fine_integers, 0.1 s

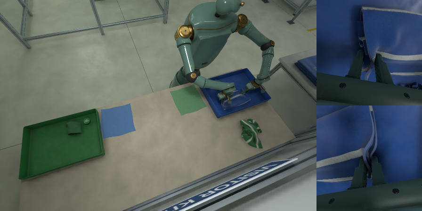R 496 27 29, -1 21 -98, -1 -98 -21, 11. L 496 255 30, 0 -21 -98, -1 -98 21, 24. Base. Camera 881 -745 1094, -42 18 -89, 33 94 4
49615,2679,2864,-29349,115,96,1087,49609,25477,3003,29335,-179,-7,2366,0,0,0

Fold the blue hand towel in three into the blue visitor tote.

49605,2262,2970,-29602,126,140,2257,49614,25880,3038,29558,-176,9,2425,0,4,0
